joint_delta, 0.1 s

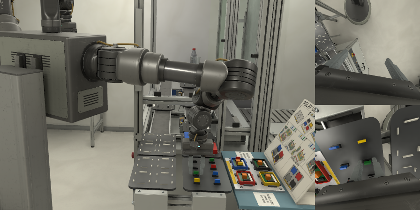R joints 85 77 -116 127 -66 -19 107, 306 -450 39, -1 0 -100, -50 87 0, 29. L joints -19 142 49 127 -67 47 168, 375 292 437, 0 0 -100, 0 100 0, 110. Torso joints 936. Base. Camera -732 -928 598, 82 51 -26, 54 -84 2

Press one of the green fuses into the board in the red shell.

R499501500500501499499471 B500500500
